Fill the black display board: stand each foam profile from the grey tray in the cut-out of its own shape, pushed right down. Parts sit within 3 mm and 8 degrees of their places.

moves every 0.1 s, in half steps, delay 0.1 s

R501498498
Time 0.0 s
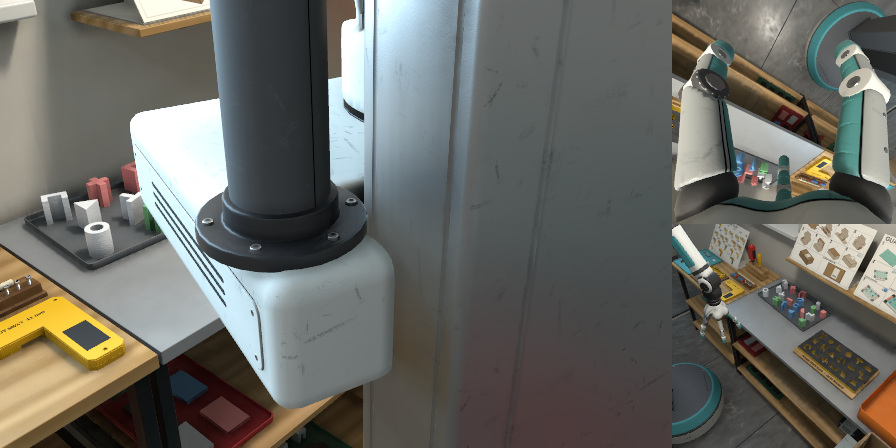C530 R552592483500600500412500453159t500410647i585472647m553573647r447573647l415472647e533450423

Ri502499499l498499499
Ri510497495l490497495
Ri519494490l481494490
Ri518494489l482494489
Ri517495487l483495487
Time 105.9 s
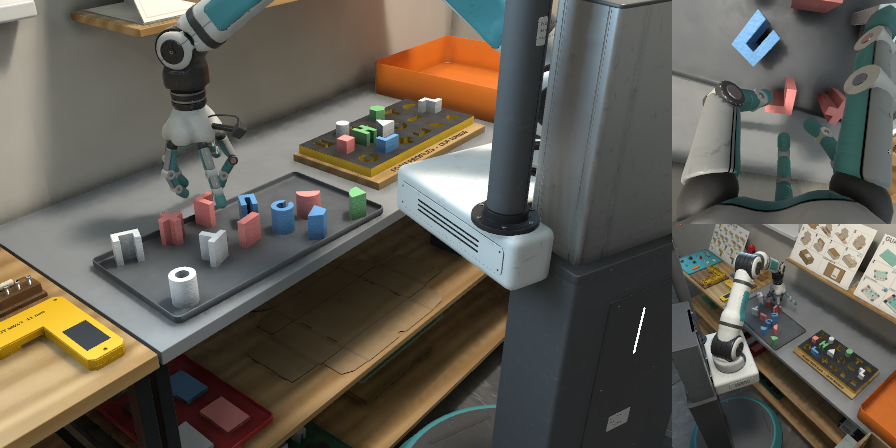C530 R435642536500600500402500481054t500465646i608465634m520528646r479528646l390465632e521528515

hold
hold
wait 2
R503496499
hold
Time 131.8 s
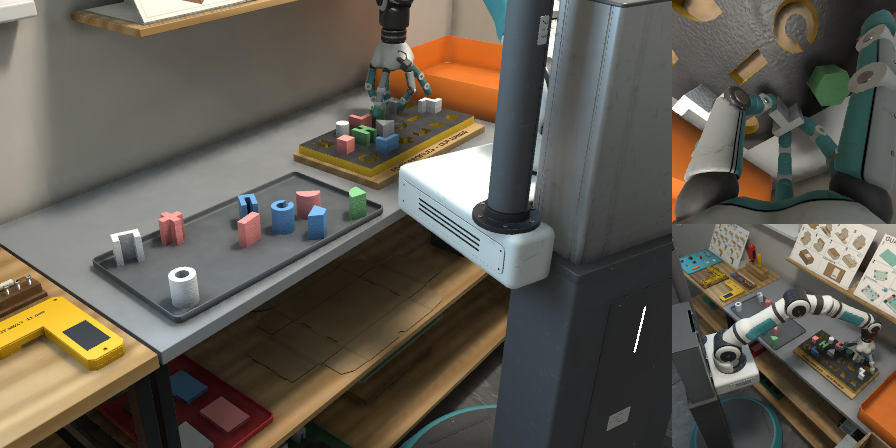C530 R533647658499600499425500566040t500472646i606466635m517523646r485523646l395465635e560541570

Rm502503500
Ri503499497r498502500l496499497
R501494498i505498496l494499496
R501480498i506498495m500501500r498500500l494498495
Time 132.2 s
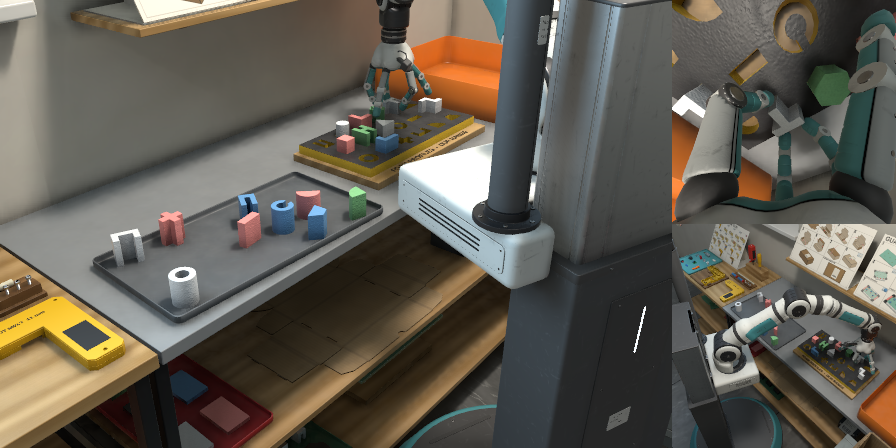C530 R533647658499600499425500566049t500467647i606465635m519525646r482526646l394465635e560541570

R500466496i504499496
R495464479500494500500l499500499
R487468457500486500500i502500498
R478476427500478500500i502499498l497499498
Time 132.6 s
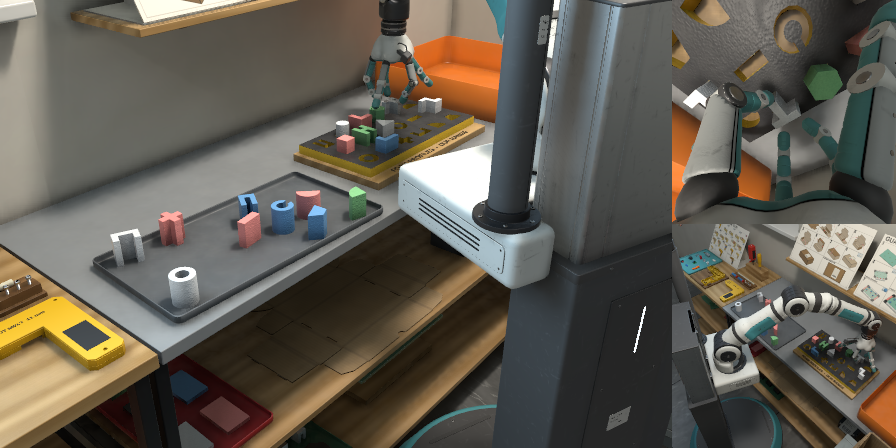C530 R532642656499600499423500564050t500467646i610464632m519526647r481526646l391464633e561538568

R469484402500470500500i502499498l496499496
R463492387500464500500i503499497l498499497
R463496383500462500500i504499496
R463498383500462500500
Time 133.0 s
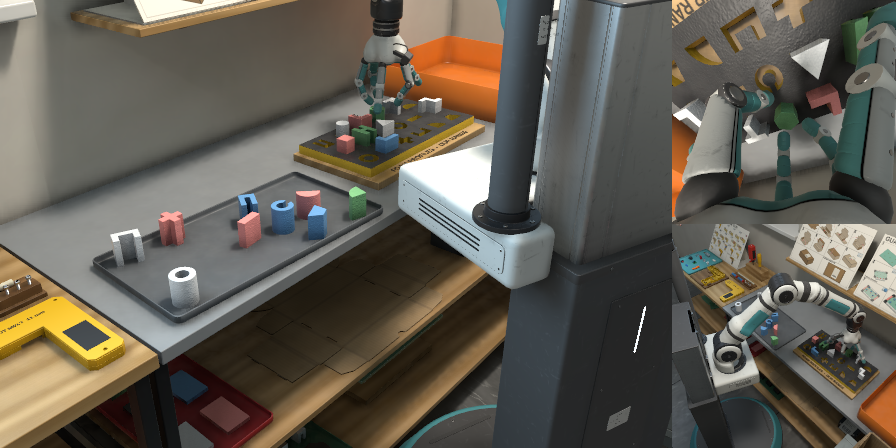C530 R525638633500600500410500543050t500467646i609464632m519526647r480526646l388464630e559521551

R462498382500462500500l499500500
R462498382497462501500i503499498l500500501
R463498383497464501500l500500501
R463498383498464499500i502499497
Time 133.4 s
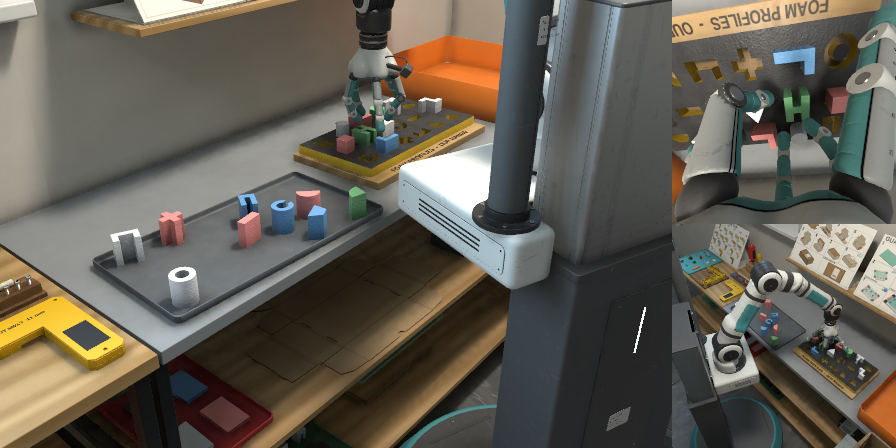C530 R518638610500600500402500518050t500467646i610464632m519526647r480526646l387463629e559514539

R462498382500462500500
R461498383499462502500l499500499
R463498383497462501500i501500500
R463498383497462501500i500500501
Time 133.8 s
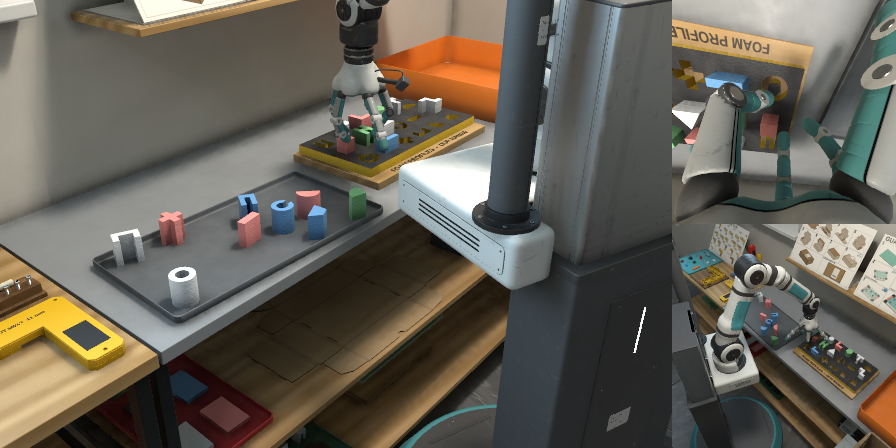C530 R508638581500600501401500486050t500467646i612463629m519526647r480526646l389464631e560508522

R463498383499464502500i500500501l498499498
R463500383499464502500
R463502383498462499500
R461504383498462499500i501500499
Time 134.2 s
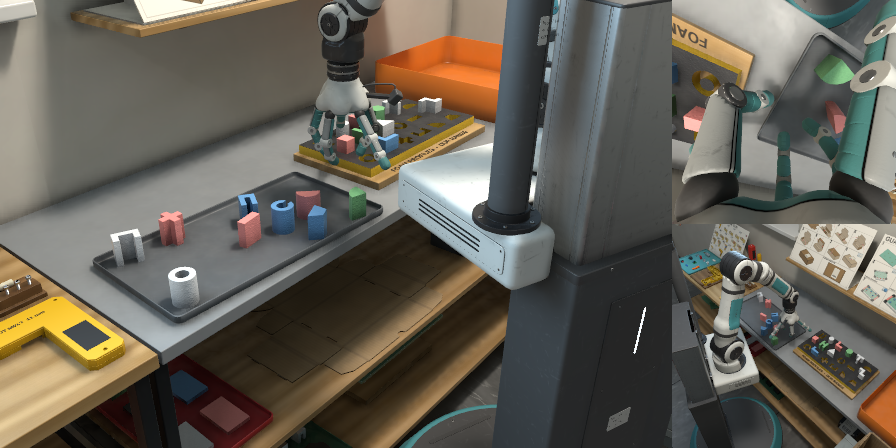C530 R500638554500600501409500458050t500467646i612464630m519526647r480526646l388463630e561505512

R462508384497464501500
R466510395497466501500
R470512409497470501500i502499498
R477510433497478501500
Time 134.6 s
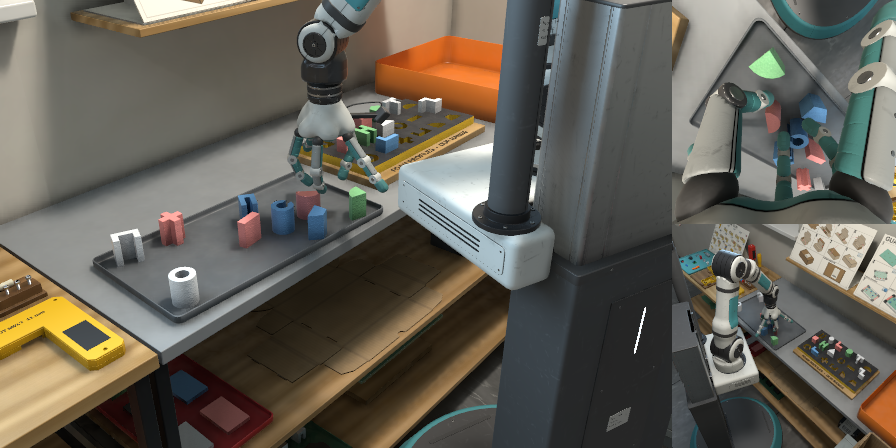C530 R492641530501600501424501435050t500467646i611464631m519526647r480526646l387463629e559505506

R486508458499488502500
R493504480499494502500i501500499
hold
hold
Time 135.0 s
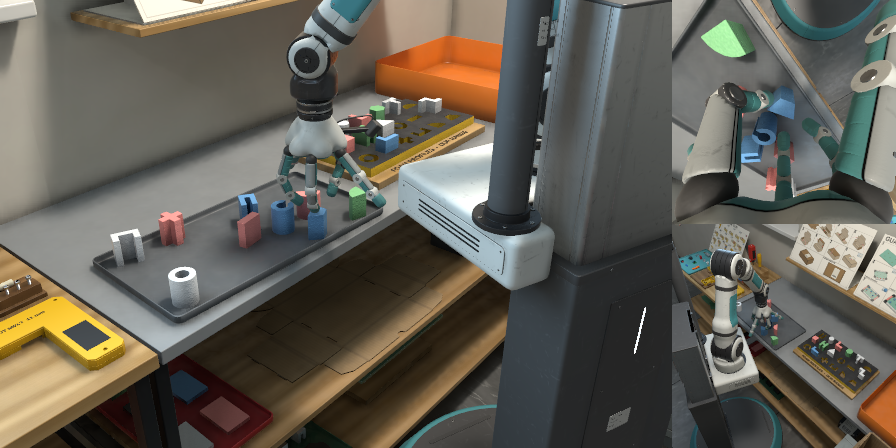C530 R490642522500600501430501428050t500467646i612463630m519526647r480526646l387463629e557505505

hold
R502504501t500503500m498497500r502498500
R502508501t500505500m497496500r503497500
R502510501
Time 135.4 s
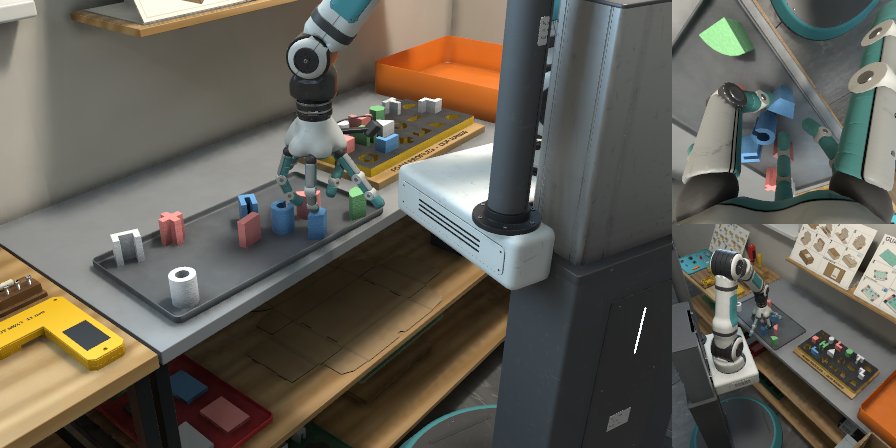C530 R490643522500600500430500429047t500469646i611464631m518525647r481525646l387463629e556506506

R502510501t500501500m499499500r500499500
R503512499t500502499i500500499m499498499r501499500l502501502
R503516499t500501500i502499498m500499500r501499500l500501500
R502518501t500502500i501500499m499499500l501500501
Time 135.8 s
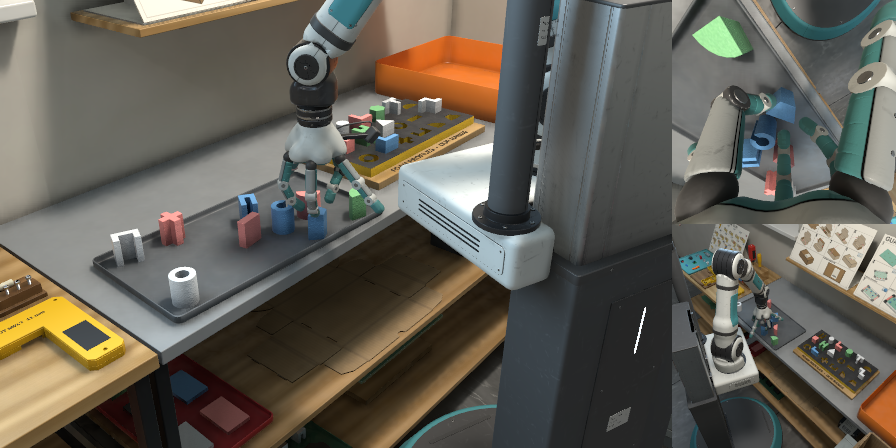C530 R490646522500600500430500429041t500472646i610464632m516522646r483523646l388464630e554506506

R502516501t500501500i501500499m499499500l502500501
R502512501t500499500i503499497m500501500l499499499
R503506499m500501500
R501502498
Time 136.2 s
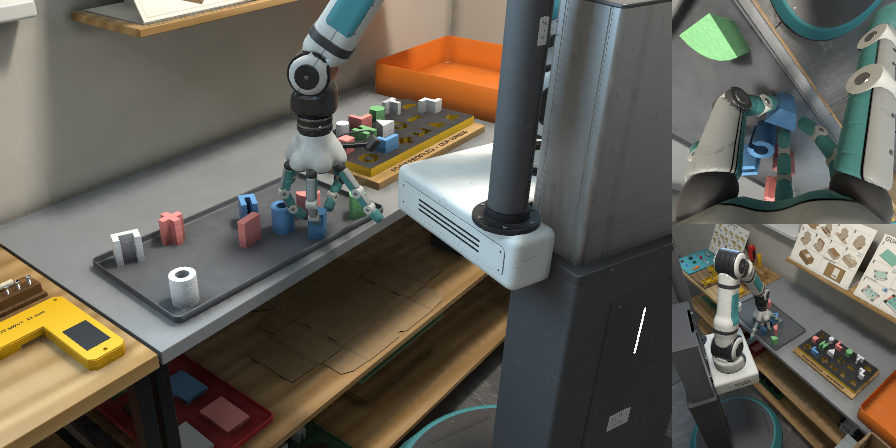C530 R490649522500600500430500429039t500473646i609465632m516522646r484523646l389464631e552507507

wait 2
R502498501
Rt500501500i501500499m500499500
Rt500504500m498496500r502497500
Rt500504500
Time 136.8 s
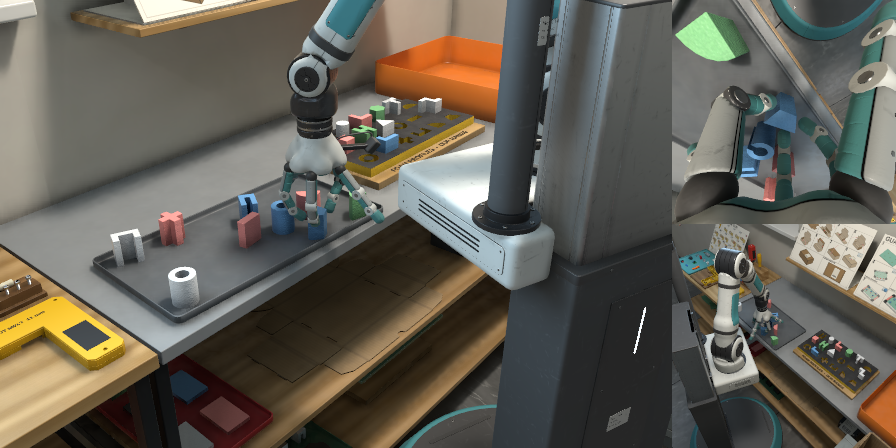C530 R489650522500600500430500429038t500473646i611464631m516521646r484522646l387463629e551507507

Rt500504500i502499498m497496500r502497500
Rt500504500m497496500r502497500
Rt500504500m497496500r502497500
Rt500502500m498498500r502497500
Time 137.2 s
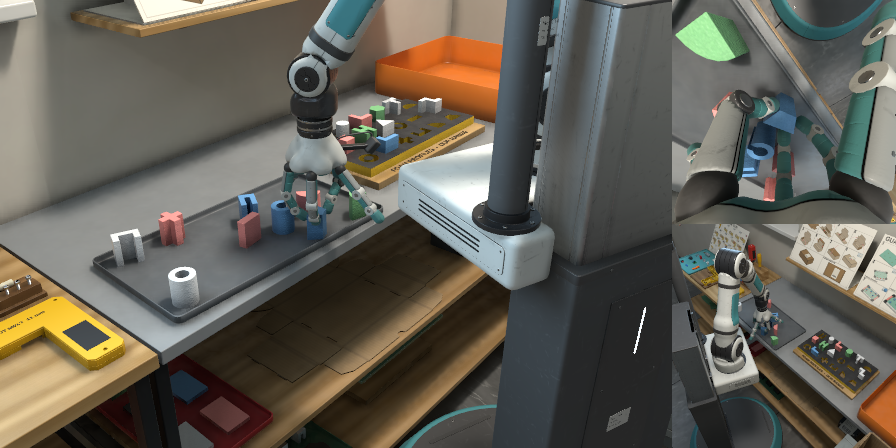C530 R489650522500600500430500429030t500478647i612464630m513518647r486519646l387463629e551507507

Rt500502499m499498499r501499499
R503496499i499500501l502501502
R503488499i498501502l503501503
R502476501l503501503
R502460501i498501502m498499499l503501502
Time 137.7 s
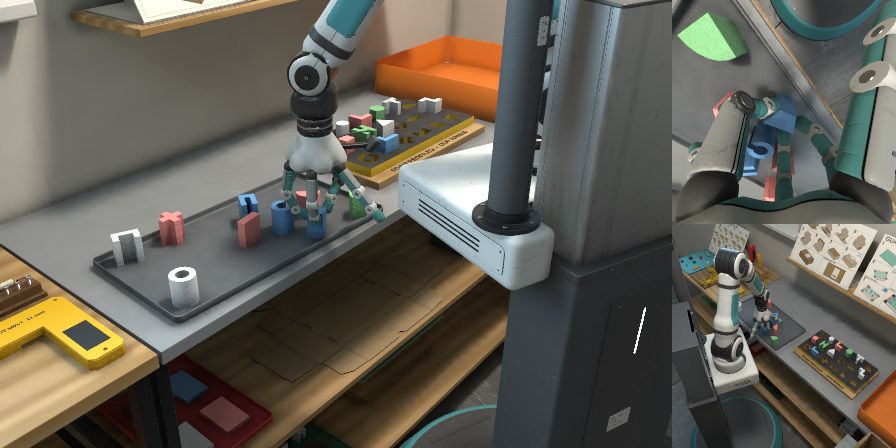C530 R489648522500600500430500429029t500478647i611464631m513517647r486519646l389464631e554507506

R503446499
R503440499
R502442501i499500501l503501502
R502456501
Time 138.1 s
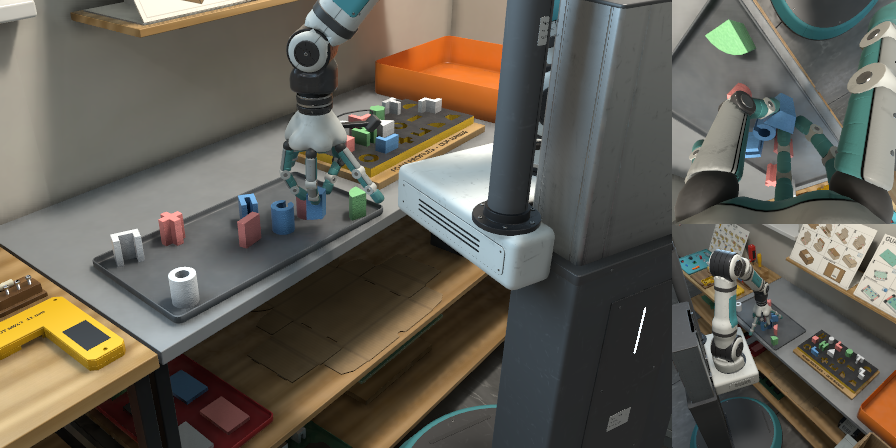C530 R490637522500600500430500429029t500478646i609465632m512517647r486519646l392465633e563504504

R503472499
R501486498
R500494500
R502498501
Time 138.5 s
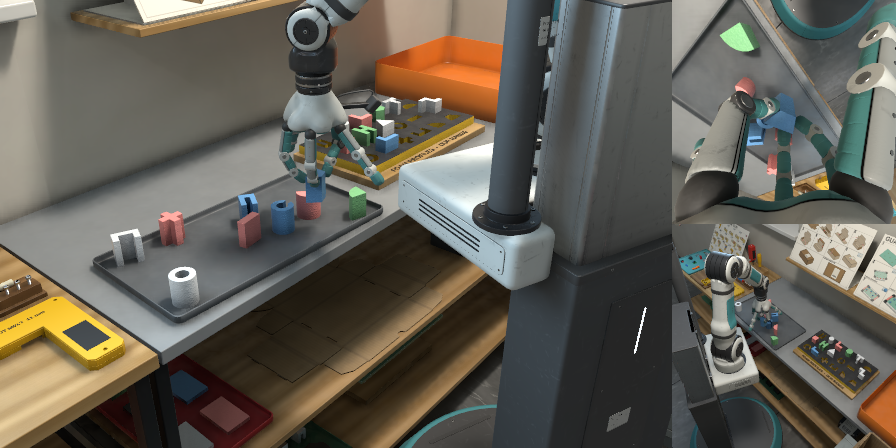C530 R490631522500600500430500429029t500478646i609465633m512517647r486519646l394465635e566503503

hold
R504498502
R509498512500508500500
R517496523500520500500
